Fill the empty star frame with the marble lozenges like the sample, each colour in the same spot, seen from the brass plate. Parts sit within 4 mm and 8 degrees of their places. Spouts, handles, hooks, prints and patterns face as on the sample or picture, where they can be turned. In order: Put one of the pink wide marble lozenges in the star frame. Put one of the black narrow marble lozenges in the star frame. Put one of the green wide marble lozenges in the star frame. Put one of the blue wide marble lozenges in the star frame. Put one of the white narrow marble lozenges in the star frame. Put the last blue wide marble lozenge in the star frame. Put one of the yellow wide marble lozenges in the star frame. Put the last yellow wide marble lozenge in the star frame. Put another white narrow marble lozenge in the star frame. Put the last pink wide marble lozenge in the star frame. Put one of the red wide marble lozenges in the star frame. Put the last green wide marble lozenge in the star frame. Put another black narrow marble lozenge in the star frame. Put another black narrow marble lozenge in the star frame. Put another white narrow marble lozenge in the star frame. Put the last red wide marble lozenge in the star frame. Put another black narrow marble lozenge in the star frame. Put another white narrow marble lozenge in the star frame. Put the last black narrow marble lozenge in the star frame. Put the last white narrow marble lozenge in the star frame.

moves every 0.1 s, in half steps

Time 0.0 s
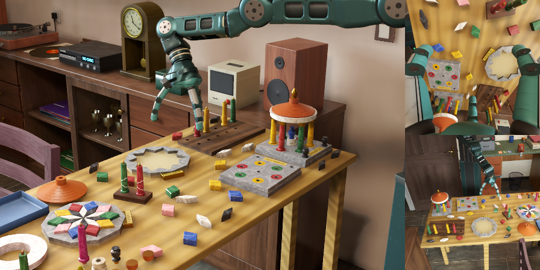C522 R487636634500600500450500587148t500416653i573542653m427542653e536559625

hold
B501500503
B502500510
B504500520
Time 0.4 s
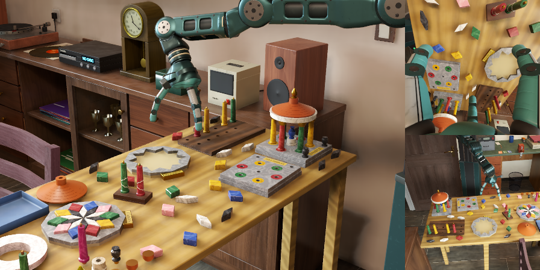C522 R486636632500600500448500586148t500416653i573542653m427542653e536559624

R498500499 B507500530
B510500540
B512500549
R498502499 B513501557
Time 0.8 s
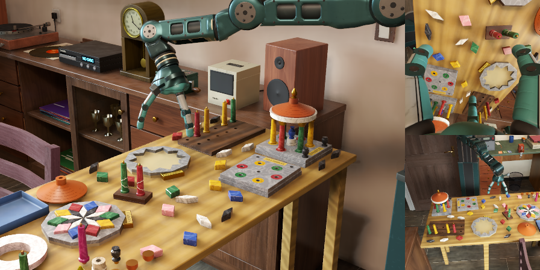C522 R477636617500600500438500579148t500416653i573542653m427542653e529559617

B514501563
B516501569
R500498497 B518501574
B519501578
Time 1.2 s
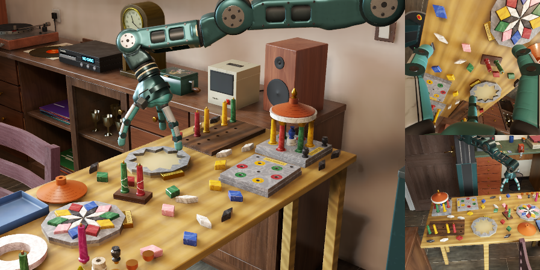C522 R468636591500600500423500564148t500416653i573542653m427542653e518559602

B519501581
B519502583
B519502583
B519502581
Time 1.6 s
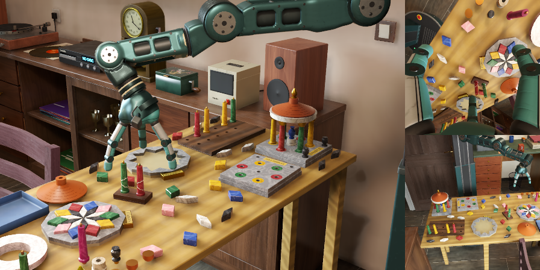C522 R463636559500600500410500543148t500416653i573542653m427542653e510559582

B519502579
B518502576
B517501570
B515501564
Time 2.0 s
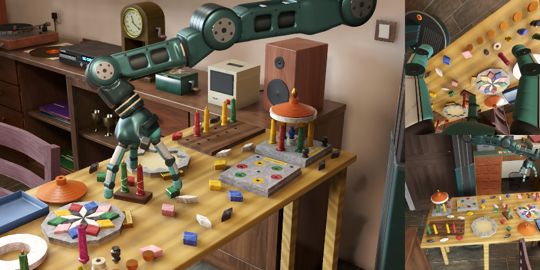C522 R466636530500600500403500523148t500416653i573542653m427542653e506559562

B514501558
B512501551
B510501542
R499500502 B507501533
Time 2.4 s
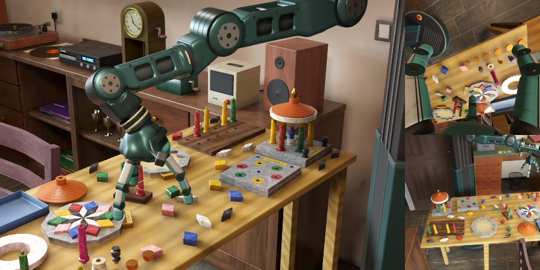C522 R472636511500600500400500509148t500416653i573542653m427542653e507559548

B505501523
R500500503 B503501513
R499498504
hold
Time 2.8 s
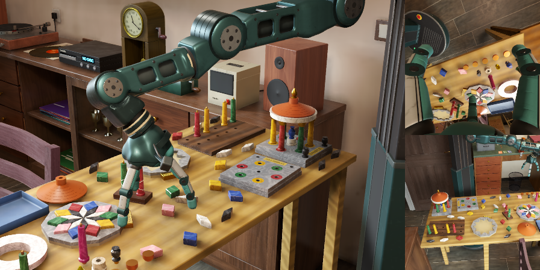C522 R473636508500600500400500505148t500416653i573542653m427542653e507560544

hold
hold
hold
hold
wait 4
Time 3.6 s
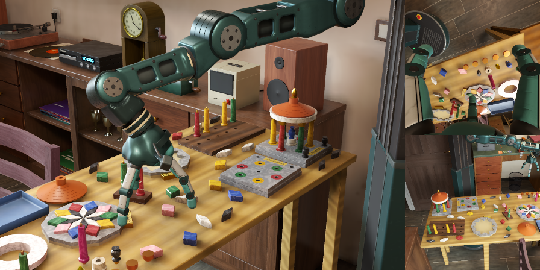C522 R473636508500600500400500505148t500416653i573542653m427542653e507560545

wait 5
R497504500499498502500
R492510501496492505500
R483518502495484509500
R476524504493478512500
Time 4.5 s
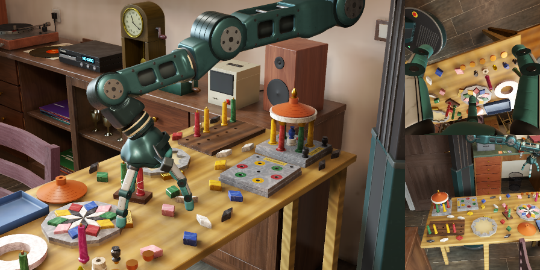C522 R471638508497600498400497499148t500416653i573542653m427542653e507561545

R472532503493470515500
R468536505492464516500
R468542507490458518500
R467542512492452519500e510554510
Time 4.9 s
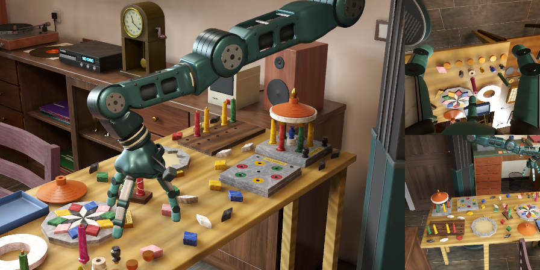C522 R464646509487599489405485474148t500416653i573542653m427542653e508571546

R472544516495446519500e517562514
R476546519498442519500
R483544524499438517500
R492544532501436514500
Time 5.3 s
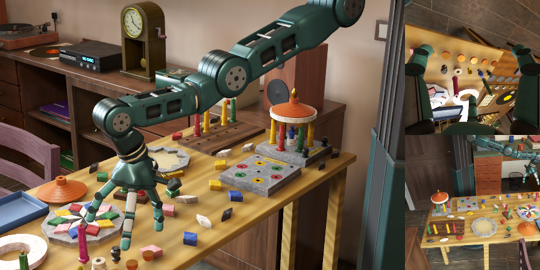C522 R459655513481596479426472439148t500416653i573542653m427542653e511584549

R500542538507436511500
R507540545511438509500
R515536551515440504500
R521532556517444501500
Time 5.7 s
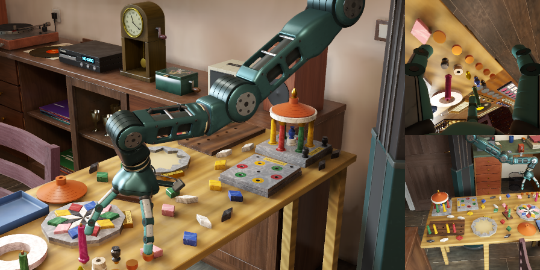C522 R460664522486596478463474411148t500416653i573542653m427542653e518599555

R522526559518448500500
R525524561521452496500
R526518560521458494500
R525514554518464494500
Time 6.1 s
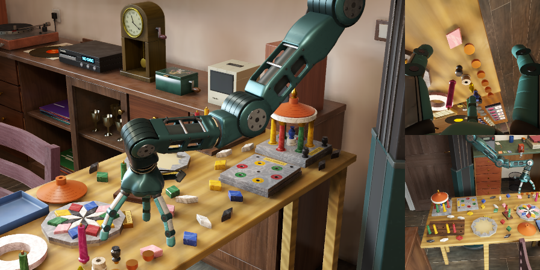C522 R465669535494599488497488401148t500416653i573542653m427542653e524609560

R523510547518472494500
R520506542515478494500
R517502532512482495500
R511502522508488496500
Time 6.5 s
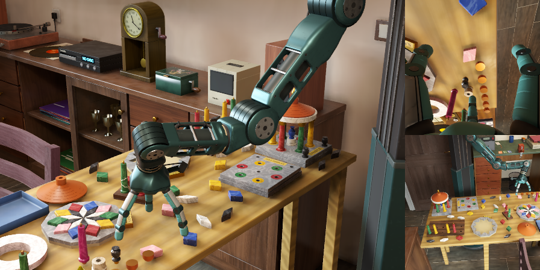C522 R470670545499600498515498401148t500416653i573542653m427542653e529615563

R505502509
hold
hold
hold
R500500500t500505500i496498500m504498500
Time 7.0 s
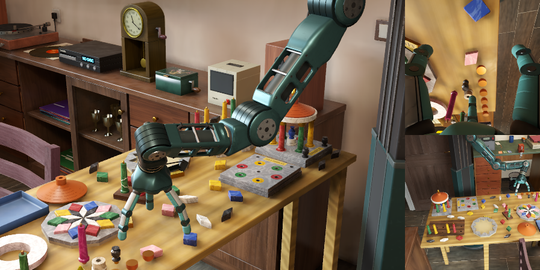C522 R471670546500600500517500401148t500416653i573542653m427542653e530616563

R500504500502500501500t500511500i491495500m509495500
R500508500t500511500i490494500m510494500
R500510500t500509500i491495500m509495500
R499512502t500506500i491495500m509495500
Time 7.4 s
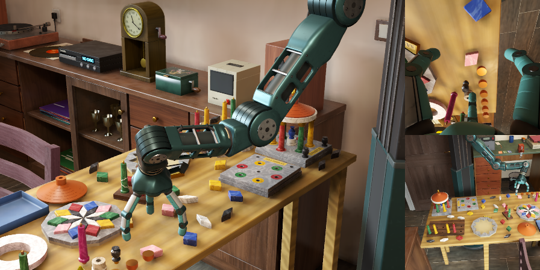C522 R471672546500600500517501401125t500429653i561535653m439535653e530616563

R499512502t500505500i491495500m509495500
R500512500t500505500i491495500m509495500
R500514500t500507500i491495500m509495500
R500514500t500508500i490494500m510494500
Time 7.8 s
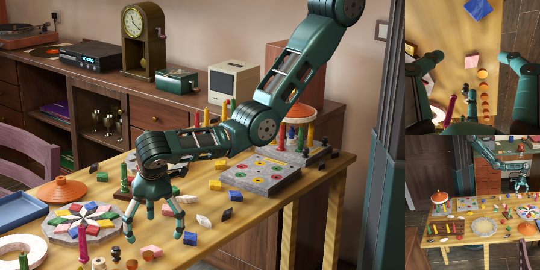C522 R470675546500600500517501401103t500436653i550529653m450529653e530616563

R500512500t500508500i490494500m510494500
R500512500t500508500i490494500m510494500
R500514500t500508500i490494495m510494495
R500514500t500508499i490494490m510494490
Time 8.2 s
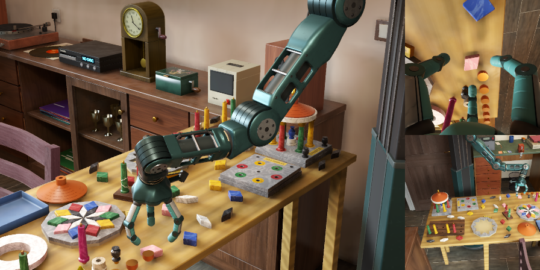C522 R470678546500600500517500401076t500447653i537522650m463522650e530615563

R500514500t500508499i490494486m510494486
R500512500t500511495i496498493m504498493
R500512500t500512492i496498493m504498493
R499512502t500511489
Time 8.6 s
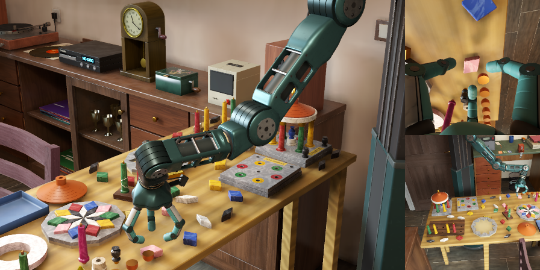C522 R470681546500600500517501401055t500460646i529517639m471517639e529615563

R499514502t500508491
R500514500t500504495
R500514500t500502497
R500512500t500502497
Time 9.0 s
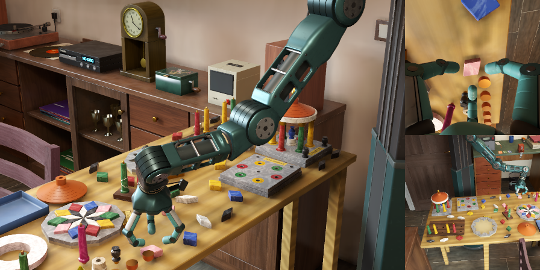C522 R470684546500600500517501401049t500466639i528516637m472516637e529615563

R500510500t500501501i496498498m504498498
R500508500t500499502i499500500m501500500
R500504500t500501500i499499500m501499500
Rt500501497i502501501m498501501
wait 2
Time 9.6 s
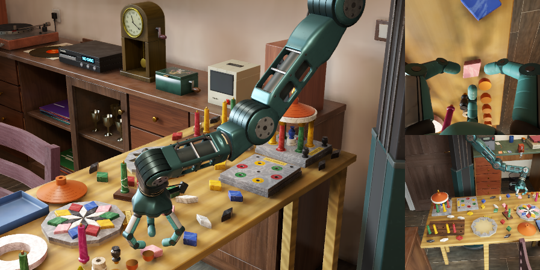C522 R470685546500600500517500401047t500468637i527516637m473516637e529614562

R500508503500496500500
R500516503500492500500
R500524503
R500524500500496500500
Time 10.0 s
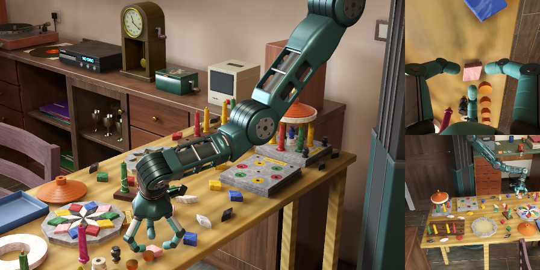C522 R470688547500600500520501402048t500468637i528516637m472516637e529614563

R498520499
R498512499
R500506500
hold
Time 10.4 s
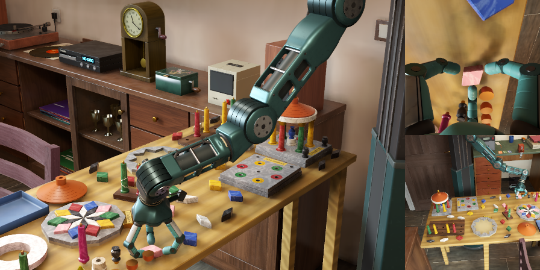C522 R470691546500600500521501402048t500468637i528516637m472516637e528613562

hold
hold
Rt500504500i496498500m504498500
hold
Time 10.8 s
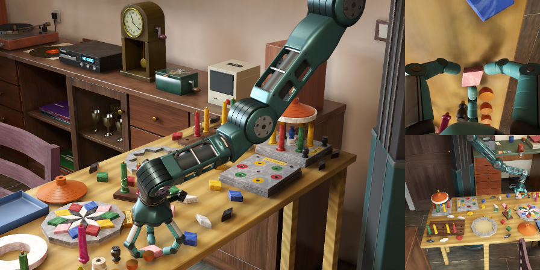C522 R470691547500600500521500402044t500470637i526515637m474515637e528613562

Ri495497500m505497500
Rt500506500i495497500m505497500
Ri495497500m505497500
Rt500500499i499500500m501500500
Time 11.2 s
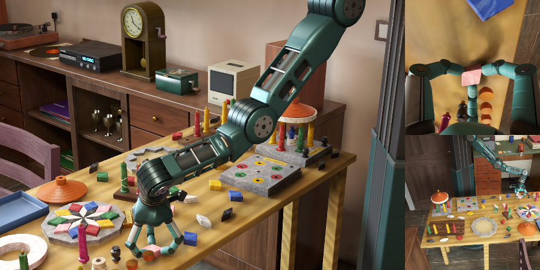C522 R470691547500600500521501402036t500473637i523513638m477513638e528613562

Rt500501498i497498497m503498497
Rt500503497i494496496m506497496
Rt500505497i493496495m507496495
Ri494496497
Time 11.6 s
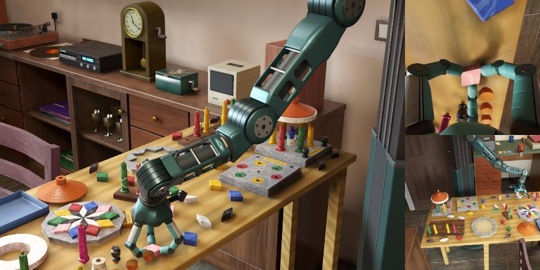C522 R470691547500600500521501402035t500473636i522513636m478513636e528613562

R500494500t500505498m506496497
R499484502
R501468508500502500500
R505450519500508500500
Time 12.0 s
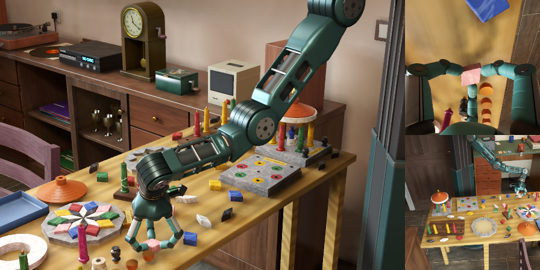C522 R470686548500600500520500402035t500473636i521512636m478513636e529615563

R513448544500512500500
R522458577500516500500
R527474602498516499500
R528488611498516499500
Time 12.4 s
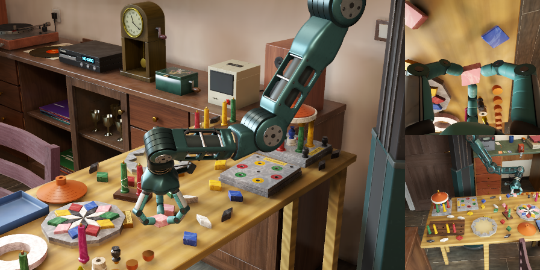C522 R475678565500600499509499400035t500473636i521512636m478513636e536623573

R526496614501516498500
R524500613503516500500
R523500611502514501500
R521500610500512500500
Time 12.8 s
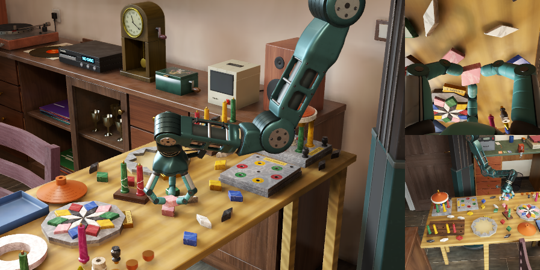C522 R480678589500600500498500400035t500473636i521512636m478513636e543629584

R518500613501512498500
R513500614501512498500
R510500614502510501500
R506500613502510501500
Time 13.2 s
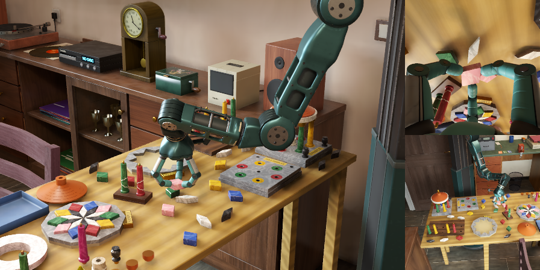C522 R483678613500600499490499401035t500473636i521512636m478513636e546631593

R504500612503508500500
R500498614503508500500i495496497m505496497
R497500614502506501500i495496497m505495497
R494498614502506501500i495495497m505495497
